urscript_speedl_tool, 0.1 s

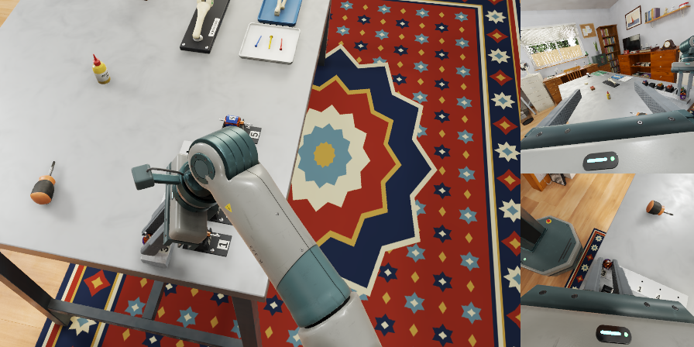R -203 741 352, -54 84 -4, -7 0 100, 22. L -605 527 447, 69 7 72, 71 8 -70, 128. Camera 1585, -3 84 54, 100 3 0

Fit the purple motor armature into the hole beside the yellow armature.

speedl(in_tool([0.031, 0.021, -0.047, 0.00, 0.00, 0.00]), a=5) # right
rq_move(255) # right
speedl(in_tool([0.000, 0.000, 0.000, 0.00, 0.00, 0.00]), a=5) # left
rq_move(0) # left
